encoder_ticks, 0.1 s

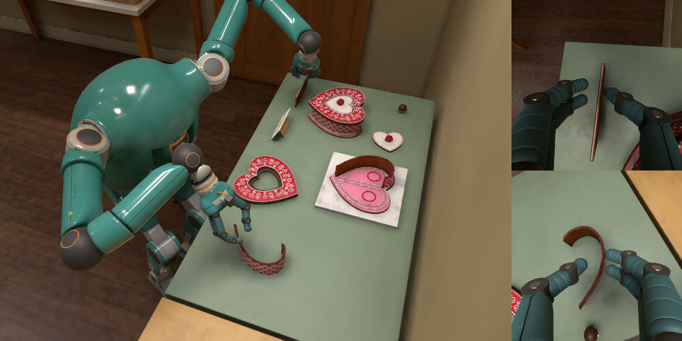R joints 106 65 -49 127 -114 95 -7, 538 -119 926, 58 9 -81, 0 -99 -11, 22, tips 0 -20 145, 12 19 147, -12 19 147. L joints 89 141 -73 128 -87 93 35, 221 581 884, -32 40 -86, 90 41 -14, 22, tips 0 20 146, 12 -19 147, -12 -19 147. Torso joints 328. Base. Camera 1003 -574 1838, -46 51 -73, 76 65 -2
3252,2786,1485,3489,755,3134,1972,22,0,-20,145,12,19,147,-12,19,147,3057,3651,1216,3501,1056,3103,2443,22,0,20,146,12,-19,147,-12,-19,147,328,0,0,2048

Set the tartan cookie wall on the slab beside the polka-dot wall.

3281,2780,1421,3481,721,3130,1994,23,0,-20,145,12,19,147,-12,19,147,3058,3652,1216,3501,1057,3103,2442,22,0,20,146,12,-18,147,-12,-19,147,328,0,0,2048
